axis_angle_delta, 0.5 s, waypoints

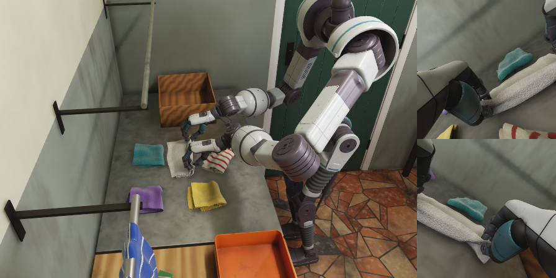R 627 -81 840, 39 0 -92, 92 0 39, 1, tips 22 52 151, 29 74 154, 6 73 153. L 631 124 842, 39 2 -92, -92 -1 -39, 2, tips 22 -47 152, 29 -69 154, 6 -68 154. Base. Camera 666 1351 1913, -7 -79 -60, -100 10 -1

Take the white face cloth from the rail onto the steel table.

right position: -0.4 0.0 -0.8; rotation: -0.02 -1.00 -0.01 1.3; gripper: 0.0; thumb: 0.1 1.2 -0.5; index: 0.0 -0.9 -0.3; middle: 0.0 -0.1 0.0
left position: -0.6 0.1 -0.8; rotation: -0.36 -0.93 -0.08 0.3; gripper: 0.0; thumb: 0.1 -1.4 -0.5; index: -0.1 1.1 -0.4; middle: 0.0 0.4 -0.2
base: 0.0 0.0 0.0
